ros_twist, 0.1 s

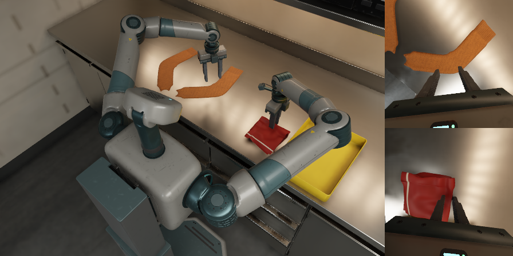R 656 -93 940, -1 0 -100, 100 0 -1, 24. L 666 281 1019, 0 0 -100, 84 -54 0, 60. Base. Camera -229 -490 2060, 43 47 -77, 67 -74 -7

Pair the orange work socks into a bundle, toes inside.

right_twist: {linear: {x: -0.002, y: -0.005, z: 0.056}, angular: {x: 0.06, y: -0.02, z: 0.00}}
right_gripper: {position: 0.024}
left_twist: {linear: {x: -0.005, y: 0.000, z: 0.004}, angular: {x: 0.00, y: 0.00, z: 0.00}}
left_gripper: {position: 0.060}
cmd_vel: {linear: {x: 0.000, y: 0.000}, angular: {z: 0.00}}
